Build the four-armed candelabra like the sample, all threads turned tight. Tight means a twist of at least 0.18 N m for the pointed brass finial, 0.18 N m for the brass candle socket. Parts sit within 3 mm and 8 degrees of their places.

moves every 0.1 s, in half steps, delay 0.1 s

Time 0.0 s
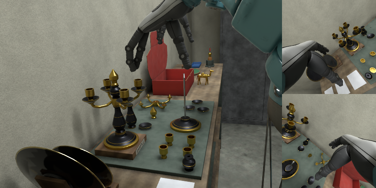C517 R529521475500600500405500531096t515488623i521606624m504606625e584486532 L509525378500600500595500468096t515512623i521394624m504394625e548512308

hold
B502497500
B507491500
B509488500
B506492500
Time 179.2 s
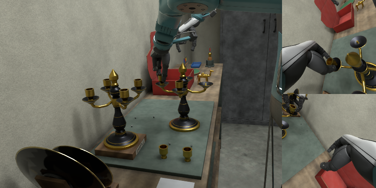C517 R547537527500600500400500499028t515517624i515576625m506544574e639489555 L513552462499600502535502407011t515472624i515437625m506455563e526487368

L500498500497532499500t503485496i503516495
L502498499498558501500t502486496
L503500501500574500500t501487496i502515495
L503500501499582498500
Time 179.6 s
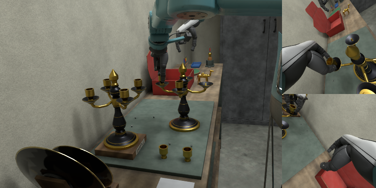C517 R547537527500600500400500499028t515517624i515576625m506544574e639489555 L513552463500600500501500400011t516472624i515436626m506455563e525493369

L502498499500586500500i502515496
L502500499500592500500
L502500499500598500500
L502498499500590500500
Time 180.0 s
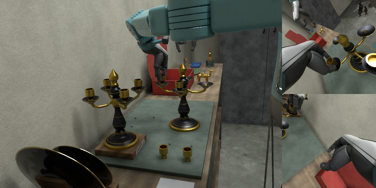C517 R547537527500600500400500499028t515517624i515576625m506544574e639489555 L513552463501600500439500421011t516471624i515436626m506455563e527503383

L502500499501576502500
L499500498499566503500
L499498498499550503500
L501498497498526501500
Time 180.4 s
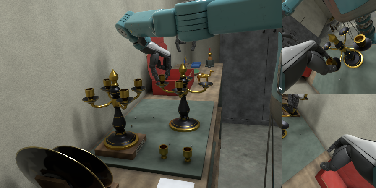C517 R547537527500600500400500499028t515517624i515576625m506544574e638489555 L514552463501600501409501458011t516472624i515437626m506455563e535503403

hold
Lt500487497i502513496
hold
Lt501492498i501507498
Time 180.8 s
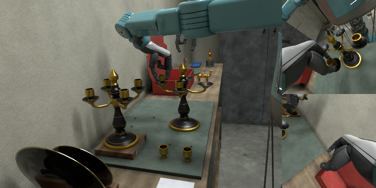C517 R547537527500600500400500499028t515517624i515576625m506544574e638489555 L514552463502600501408502462012t515473624i515438626m506455563e536503405

L497498497499498503500t501499500i500501500
L496498495499486503500t501500500i500499500
L496498495499460503500t501501500i500499500e461500421
L497500497499440503500t501502500i500498500
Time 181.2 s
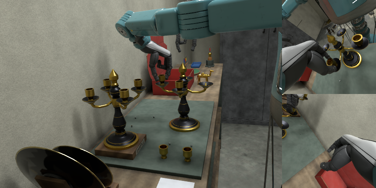C517 R547537527500600500400500499028t515517624i515576625m506544574e639489555 L514552463500600500413500451014t516474624i515435626m506455563e532503398

L499500496500426500500t500503500i500498500
L497500499500410500500i500497499e470494389
L497500499500402500500t500501500
L499500498502404499500t500499500e489462416
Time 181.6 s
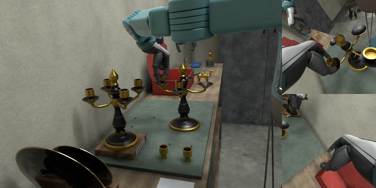C517 R547537527500600500400500499028t515517624i515576625m506544574e639489555 L514552462500600499449499414018t516477624i515432626m506455563e527503381

L502498499503410501500i500497500m500501504e496440446
L502498499503420501500i500498500m500501505
L502500499502426499500i500499500m500501507
L500502500501426497500i500501500m500500506
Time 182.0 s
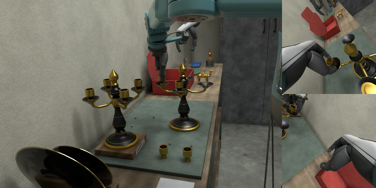C517 R547537527500600500400500499028t515517624i515576625m506544574e639489555 L514552462499600499516499401018t516476624i515429625m506457568e526489368

L501500502501424497500t499500500m500500502e502486506
L501498502502422499500m500500502e497524514
L498500501500414500500m500500502
L498498501501404502500
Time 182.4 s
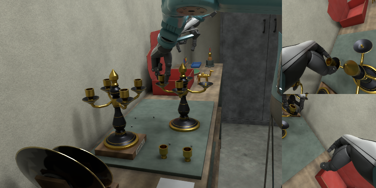C517 R547537527500600500400500499028t515517624i515576625m506544574e638489555 L514552462501600500567499426017t515476624i515430625m506457572e526489372

L499498503501398502500m500500502
L498500501500398500500e516496582
L498500501500398500500
L500500500498398501500
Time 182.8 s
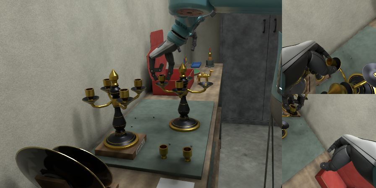C517 R547537527500600500400500499028t515517624i515576625m506544574e639488555 L513552462500600501600500491017t515476624i515430625m506457574e529489388

L503500501498398501500
L500500500498400501500e534540581
L502502499500428500500
L502502499500468500500
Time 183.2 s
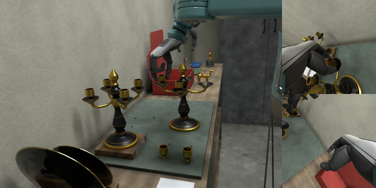C517 R547537527500600500400500499028t515517624i515576625m506544574e638489555 L514552462500600500586500551017t515476624i515430625m506457574e534494401

hold
hold
L500502500t500499500i500501500
Lt500495500i500505500
hold
